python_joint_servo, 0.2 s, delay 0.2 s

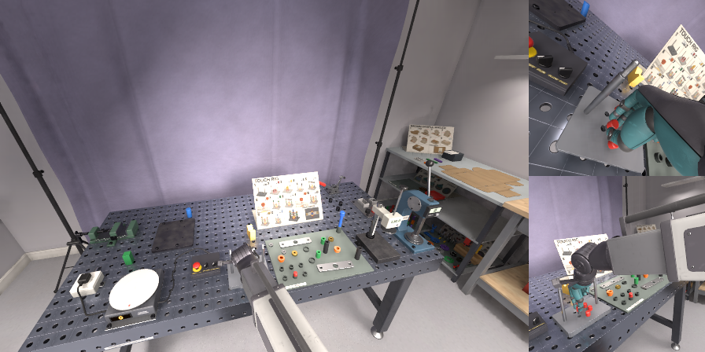R joints -18 80 93 -19 -47 32, 698 176 909, -1 0 -100, 100 -10 0, 10, tips 15 34 122, 23 60 122, 6 58 123, -8 28 64, -17 31 57. Torso joints 712. Base. Camera 44 161 1720, 88 -11 -47, -12 -99 0
arm.servo_j([-0.309, 1.391, 0.093, -0.331, -0.820, 0.561])
arm.gripper.move(0.010)
arm.move_thumb(0.015, 0.034, 0.122)
arm.move_index(0.023, 0.060, 0.122)
arm.move_middle(0.006, 0.058, 0.123)
arm.move_ring(-0.008, 0.028, 0.064)
arm.move_little(-0.017, 0.031, 0.057)
torso.move(0.712)
base.move(0.000, 0.000, 0.000)

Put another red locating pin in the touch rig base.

arm.servo_j([-0.311, 1.369, 0.096, -0.340, -0.800, 0.575])
arm.gripper.move(0.000)
arm.move_thumb(0.016, 0.049, 0.116)
arm.move_index(0.022, 0.053, 0.121)
arm.move_middle(0.006, 0.050, 0.120)
arm.move_ring(-0.008, 0.028, 0.063)
arm.move_little(-0.016, 0.030, 0.058)
